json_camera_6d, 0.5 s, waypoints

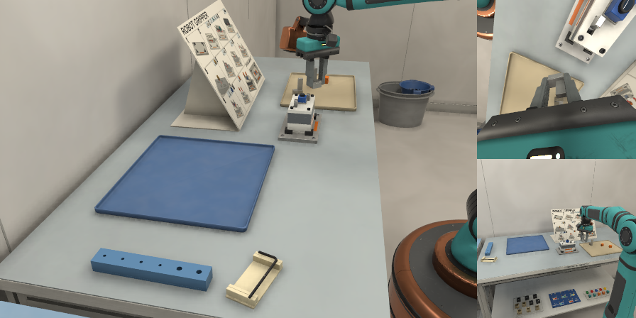R 215 -218 1220, 2 87 49, -90 23 -37, 28. Camera 495, -2 -87 -48
{"arm": {"position": [0.215, -0.218, 1.220], "rotation": [0.439, 0.433, -0.787, -0.898, 0.233, -0.372], "gripper": 0.028}}

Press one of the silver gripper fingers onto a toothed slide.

{"arm": {"position": [0.174, -0.221, 1.110], "rotation": [-0.216, 0.478, -0.851, -0.976, -0.090, 0.197], "gripper": 0.001}}
